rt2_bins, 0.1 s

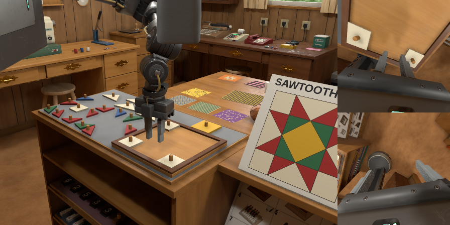R 426 -434 1302, 0 0 -100, 0 -100 0, 110. L 398 233 884, 0 0 -100, 83 -56 0, 32. Base. Camera 416 -657 1318, 3 93 -37, 100 -3 0

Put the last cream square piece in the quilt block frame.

0 128 128 128 128 128 128 0 116 143 128 128 128 128 182 128 128 128
